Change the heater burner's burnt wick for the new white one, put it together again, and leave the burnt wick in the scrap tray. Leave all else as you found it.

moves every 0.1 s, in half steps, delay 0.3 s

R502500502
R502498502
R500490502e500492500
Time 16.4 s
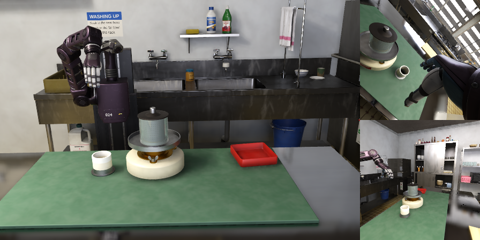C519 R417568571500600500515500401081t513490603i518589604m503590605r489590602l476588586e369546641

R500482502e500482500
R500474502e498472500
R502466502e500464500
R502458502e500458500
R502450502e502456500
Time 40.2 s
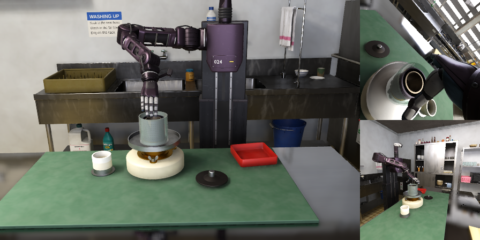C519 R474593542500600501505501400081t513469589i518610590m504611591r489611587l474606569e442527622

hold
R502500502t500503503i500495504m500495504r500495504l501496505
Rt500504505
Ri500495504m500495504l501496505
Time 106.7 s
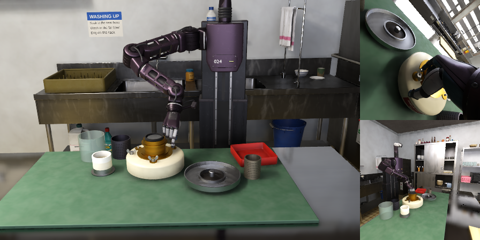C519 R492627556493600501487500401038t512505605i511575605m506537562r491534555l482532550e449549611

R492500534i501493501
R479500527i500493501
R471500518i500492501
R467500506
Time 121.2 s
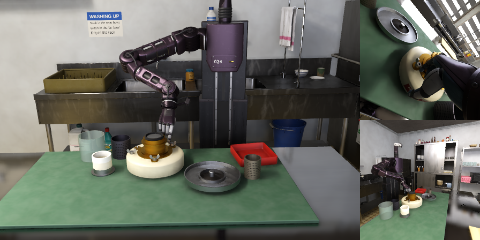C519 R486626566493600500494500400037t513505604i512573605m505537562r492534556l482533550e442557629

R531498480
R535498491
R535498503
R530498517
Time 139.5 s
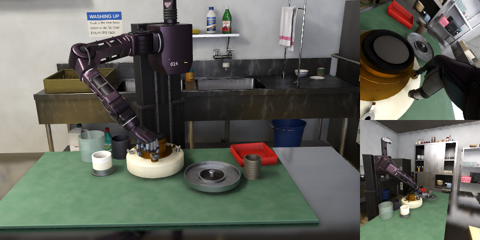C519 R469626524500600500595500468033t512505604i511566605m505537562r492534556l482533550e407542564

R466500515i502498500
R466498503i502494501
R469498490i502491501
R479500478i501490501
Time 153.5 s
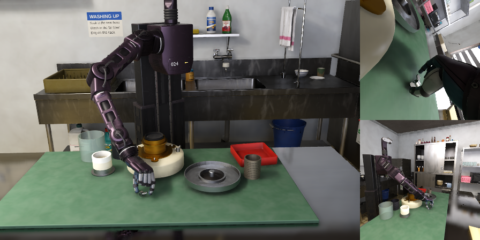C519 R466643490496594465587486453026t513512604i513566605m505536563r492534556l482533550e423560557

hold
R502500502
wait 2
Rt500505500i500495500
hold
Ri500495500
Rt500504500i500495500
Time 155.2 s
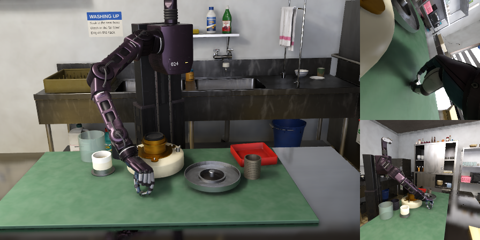C519 R466643490497594466587485453015t513520604i513559605m506536560r492534553l482533548e424560557

Ri501494499m500501498r500501498l500501499
Rt501503499l500501499
hold
R500496502
R500484502
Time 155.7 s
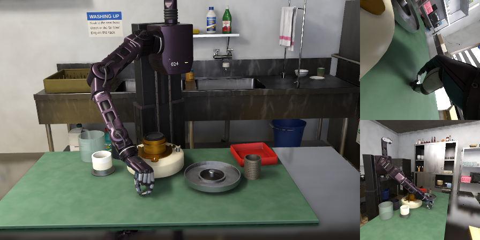C519 R466643490497594466587486453013t512522604i513558605m506537556r492534550l482533546e424560557

R500478502500502498500
R502478502503504495500t500505499
R502484502508508490500
R502492502513514483500
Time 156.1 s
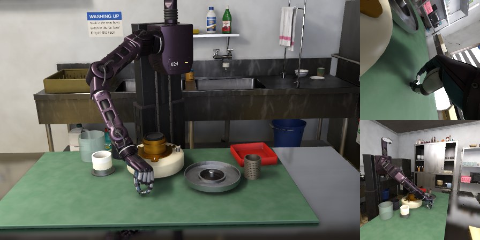C519 R466642490497594466587486453014t513520604i513557605m506537556r492535550l482534545e423559557

R502498502516520477500
R502498500517522474500
R502498502517522472500
R502498502517522472500
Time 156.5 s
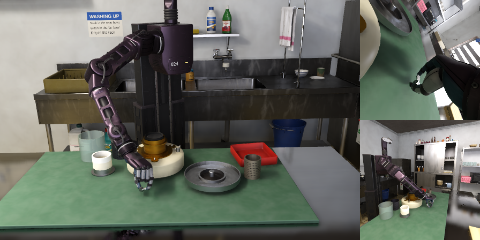C519 R467639490503596472582481445014t513520604i513557605m506537556r492535550l482534545e422556557

R500500502517522474500
R502500500517522474500
R502500502517522474500
R502500502517524474500
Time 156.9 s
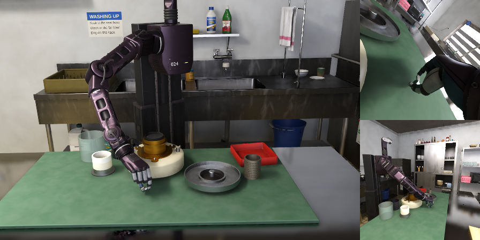C519 R467639490519597483567475430014t513520604i513557605m506537556r492535550l482534545e423558557

R502500502517522474500
R503500504519522472500
R501502504519522472500
R502502502517522474500
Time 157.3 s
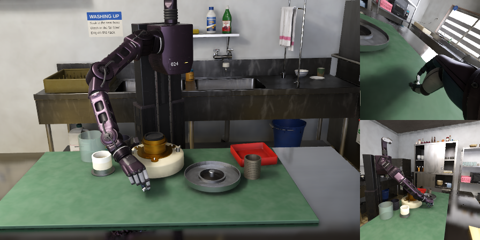C519 R468640490534593491549473417014t513520604i513557605m506537556r492535550l482534545e423559557

R502500502517522474500
R503500504517522474500
R501502504517522474500
R501502504517524474500
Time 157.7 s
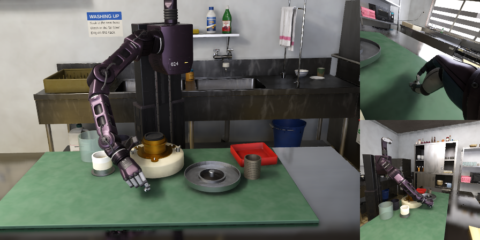C519 R469640490551586496531477407014t513520604i513557605m506537556r492535550l482534545e424562558

R503502504517524472500
R503502504517522472500
R503502504516518477500
R503500504513516483500
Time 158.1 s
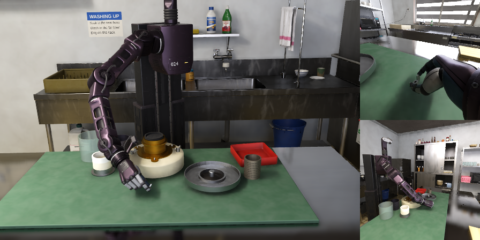C519 R470640491566575497511486402014t513520604i513557605m506537556r492535550l482534545e424564559

R503498504508510488500
hold
hold
hold
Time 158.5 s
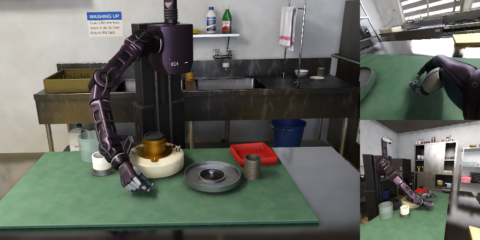C519 R470640491577564495497496400014t513520604i513557605m506537556r492535550l482534545e424566560

R500506502500500498500
R501510504497500496500
R501514504497500496500
R500512502497500496500t499504499i500496499
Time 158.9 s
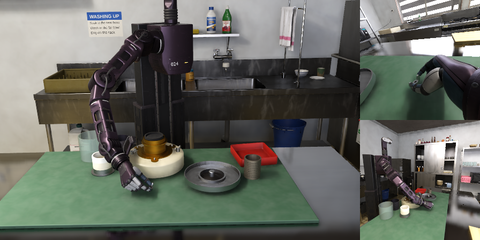C519 R470640491578563495496497400014t513520604i513557605m506537556r492535550l482534545e424567560

Rt500501500i500499500
R500502502t500499500i500501500
Rt500497500i500504500
Rt500494500i500506500
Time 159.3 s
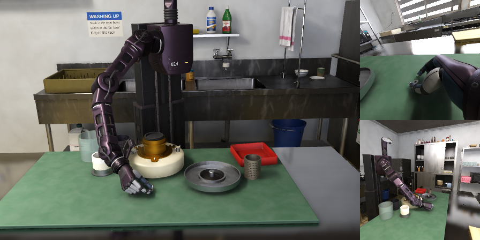C519 R470643491579561494496495400015t513520604i513557605m506537556r492535550l482534545e426570560

Rt500490500i500510500m500499503r500500502l500500501
Rm500499504r500499504l500499503
Rt500495500m500500505
Rl500499503
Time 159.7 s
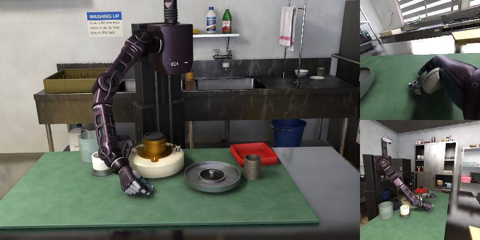C519 R470643491579561494496495400021t513516604i513562605m506537556r492535550l482534545e427571560

Rm500500502r500500502
hold
Rm500500501l500500501
hold
hold
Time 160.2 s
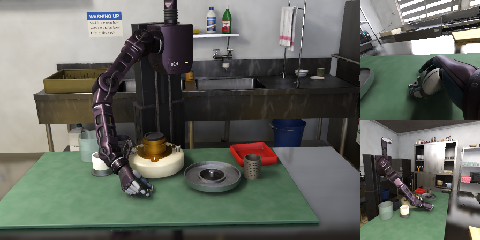C519 R470643491579561494496495400030t513510604i513568605m506537561r492534554l482533549e427571560

R496478503
R493460503
R491450508499498506500
R496452511498494513500
R501454518498490523500
R507456523500486531500
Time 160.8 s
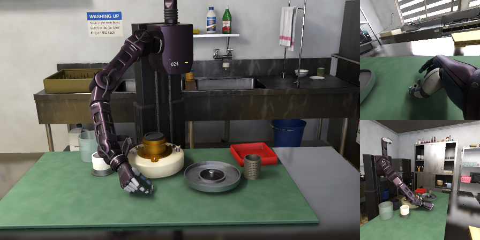C519 R469640491579561494496495400030t513510604i513568605m506537562r492534555l482533550e423567561

R509458527499486535500
R510460529499486537500
R512460530499484537500
R512460528499484535500
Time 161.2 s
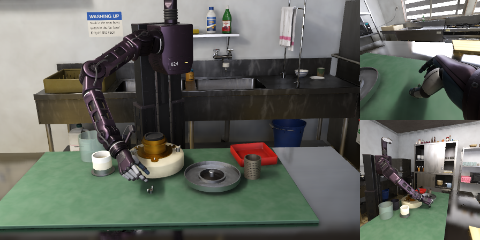C519 R469630494569572498503494400030t513510604i513568605m506537562r492534555l482533550e414557562

R514460528499484535500
R512460530499484537500
R514462538499482535500
R511462547498478531500
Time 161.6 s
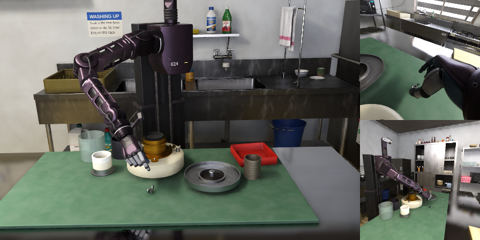C519 R470623499548587503515495401030t513510604i513568605m506537562r492534555l482533550e409551564

R511464557495472525500
R509466566492468520500
R510466571491466516500
R510466573491466516500
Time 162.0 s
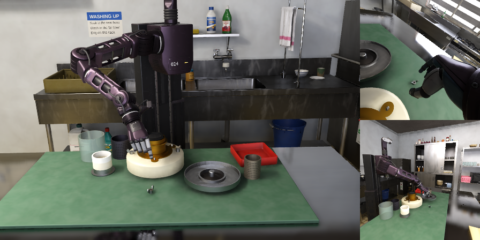C519 R471615507525597506528499404030t513510604i513568605m506537562r492534555l482533550e406546566

R513466575493466516500
R511470575493466516500
R507482580494464513500
R504496585496466509500
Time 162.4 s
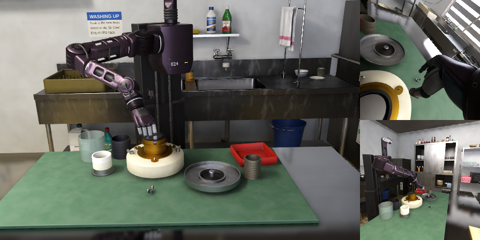C519 R472608520510599503550498413030t513510604i513568605m506537562r492534555l482533550e401542570

R501506579499472504500
R500510561502478500500
R501508535502488500500
hold
